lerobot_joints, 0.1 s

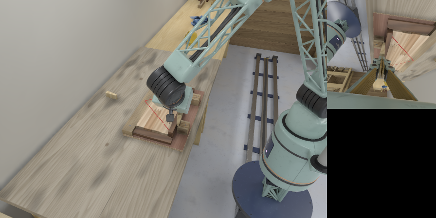R joints -39 30 108 -32 71 -32, 589 235 150, 2 -63 -78, 100 -1 3, 0. Torso joints 10. Base. Camera 412 946 786, 25 -71 -66, -94 -34 0
{"j1.pos": -39.0, "j2.pos": 29.6, "j3.pos": 108.0, "j4.pos": -31.9, "j5.pos": 71.5, "j6.pos": -31.8, "grip.pos": 0, "t1.pos": 9.5, "forward.pos": 0.0, "left.pos": 0.0, "turn_left.pos": 0.0}

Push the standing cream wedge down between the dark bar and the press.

{"j1.pos": -33.8, "j2.pos": 24.0, "j3.pos": 111.7, "j4.pos": -23.9, "j5.pos": 59.9, "j6.pos": -40.5, "grip.pos": 0, "t1.pos": 9.5, "forward.pos": 0.1, "left.pos": -0.1, "turn_left.pos": 0.0}
